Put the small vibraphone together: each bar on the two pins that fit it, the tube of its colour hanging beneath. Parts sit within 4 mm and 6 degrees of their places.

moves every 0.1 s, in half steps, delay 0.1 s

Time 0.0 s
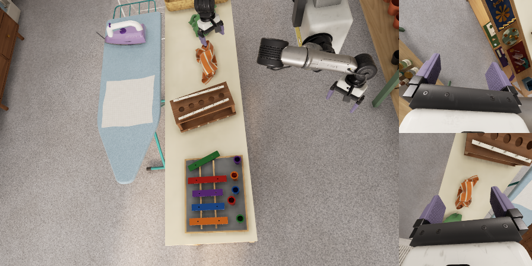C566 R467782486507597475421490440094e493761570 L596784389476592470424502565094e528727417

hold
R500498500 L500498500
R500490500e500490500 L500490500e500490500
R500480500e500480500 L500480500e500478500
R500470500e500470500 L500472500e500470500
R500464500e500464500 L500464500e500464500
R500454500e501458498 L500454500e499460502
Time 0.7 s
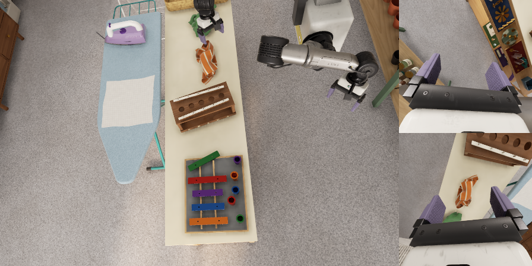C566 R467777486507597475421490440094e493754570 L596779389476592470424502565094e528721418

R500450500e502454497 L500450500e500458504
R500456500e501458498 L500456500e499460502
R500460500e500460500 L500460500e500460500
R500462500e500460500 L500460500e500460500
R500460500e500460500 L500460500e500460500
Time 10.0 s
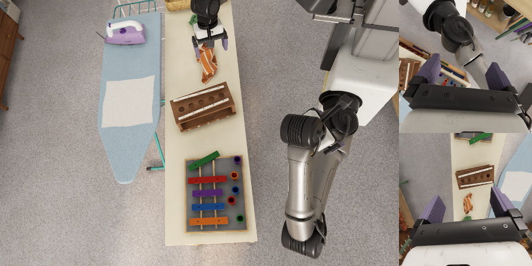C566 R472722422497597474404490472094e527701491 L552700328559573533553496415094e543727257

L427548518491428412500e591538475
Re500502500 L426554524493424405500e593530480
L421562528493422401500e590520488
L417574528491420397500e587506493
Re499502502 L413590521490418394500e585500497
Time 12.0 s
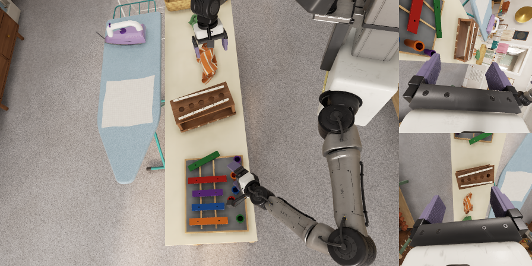C566 R472722422497597474404490472094e527701491 L483799323439552559485418556094e564730252

L482556471456492509500
L487552471456492509500
L489546471458494508500
L491540472461496507500
L493534473461496507500
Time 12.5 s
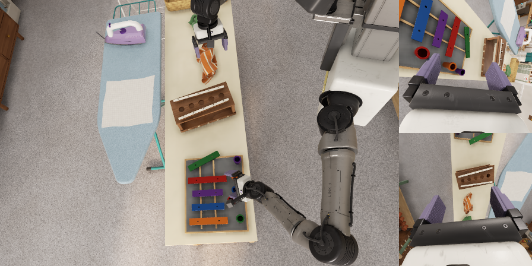C566 R472722422497597474404490472094e527701491 L479813315430565531487447583094e553731254

L496530475464496507500
L498524476467498504500
L499522478470498503500
L498518480472498504500
L498514483475500504500
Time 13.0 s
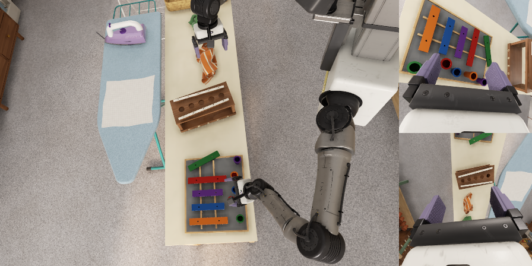C566 R472722422497597474404490472094e527701491 L478820308426567507487475596094e546734256

L500512484477500503500
L501510487478498501500
L502508489482498503500
L501506491485500503500
L502504492488500500500
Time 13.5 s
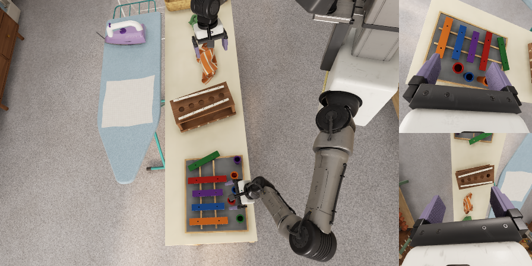C566 R472722422497597474404490472094e527701491 L478823304424565494487494599094e542736257

L500502496493500500500
L499502497495500501500
hold
hold
L500508500500500500462
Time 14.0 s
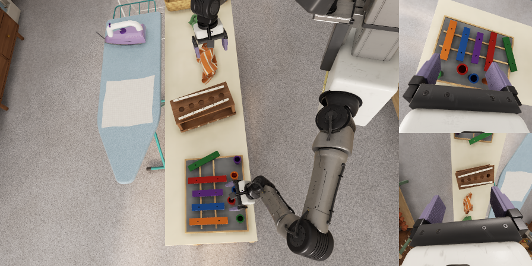C566 R472722422497597474404490472094e527701491 L478824303424564490487500599094e541736257

L498520499
L495536501
L492550502
L490558501
L493558500
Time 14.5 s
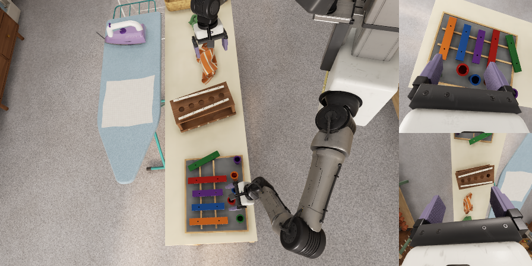C566 R472722422497597474404490472094e527701491 L477833303424564490487500599077e534742261

L495550501
L497542501500500500462
L498528499
L500516500
hold
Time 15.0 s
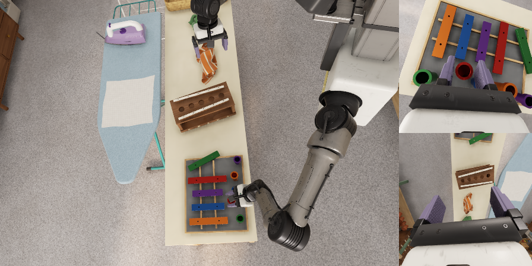C566 R472722422497597474404490472094e527701491 L475844303424564490487500599037e528747265

hold
hold
L500494500
L501478503
L496450507
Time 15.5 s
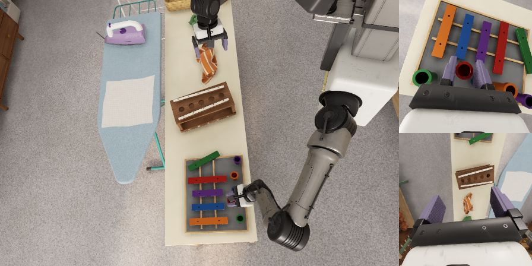C566 R472722422497597474404490472094e527701491 L476842304424564490487500599036e529746264

L491428516500502500500
L480420535500508500500
L469422556500512500500
L462432573500516500500
L457442581500518500500
